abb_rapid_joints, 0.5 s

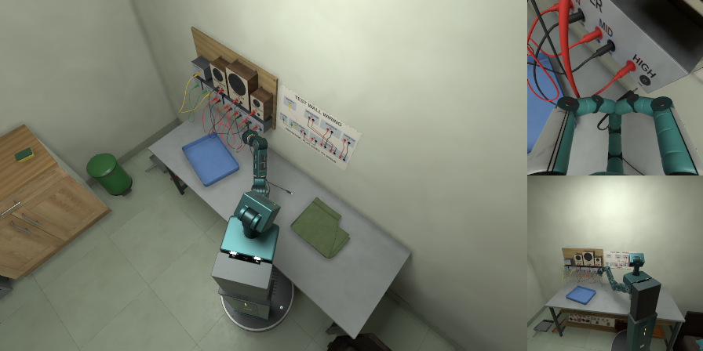R joints -11 54 86 35 -83 107, 729 182 286, 70 8 -71, -7 -98 -18, 0, tips 0 -7 138, 6 4 136, -9 5 138. Torso joints 555. Base. Camera -314 -129 1620, 50 12 -86, 22 -98 0
MoveAbsJ [-11.1,54.2,86.0,34.8,-83.2,107.3], vmax, fine, tool0;
g_MoveTo 0.0;
Set_thumb [0.0,-7.4,138.4];
Set_index [6.2,3.6,135.9];
Set_middle [-8.9,5.1,137.7];
Set_torso [555.4];
Set_base [0.0,0.0,0.0];

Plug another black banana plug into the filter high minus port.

MoveAbsJ [-9.1,56.7,79.9,37.6,-81.4,104.3], vmax, fine, tool0;
g_MoveTo 4.6;
Set_thumb [0.0,9.6,125.1];
Set_index [-10.3,-5.9,119.7];
Set_middle [9.2,-4.9,120.4];
